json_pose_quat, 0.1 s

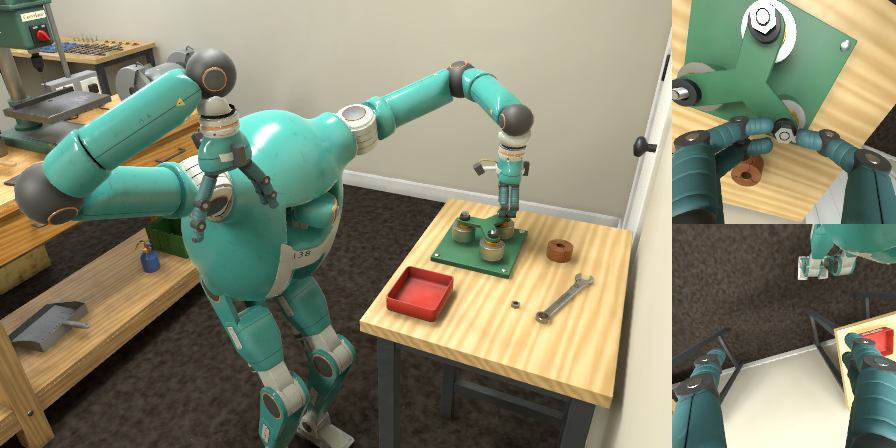R 280 -300 1161, 0 0 -100, 0 100 0, 126, tips 0 -75 146, 12 74 147, -12 74 147. L 444 358 933, -2 0 -100, -58 82 1, 21, tips 0 20 129, 12 -18 130, -12 -18 130. Base. Camera 957 -749 1591, -61 62 -50, 73 68 -5
{"right": {"position": [0.280, -0.300, 1.161], "rotation": [0.001, 0.000, 1.000, 0.001], "gripper": 0.126, "thumb": [0.000, -0.075, 0.146], "index": [0.012, 0.074, 0.147], "middle": [-0.012, 0.074, 0.147]}, "left": {"position": [0.444, 0.358, 0.933], "rotation": [0.007, 0.304, -0.953, -0.003], "gripper": 0.021, "thumb": [0.000, 0.020, 0.129], "index": [0.012, -0.018, 0.130], "middle": [-0.012, -0.018, 0.130]}, "base": [0.000, 0.000, 0.000]}

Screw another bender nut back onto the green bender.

{"left": {"position": [0.444, 0.357, 0.933], "rotation": [0.007, 0.303, -0.953, -0.004], "gripper": 0.020, "thumb": [0.000, 0.018, 0.129], "index": [0.012, -0.016, 0.130], "middle": [-0.012, -0.016, 0.130]}}
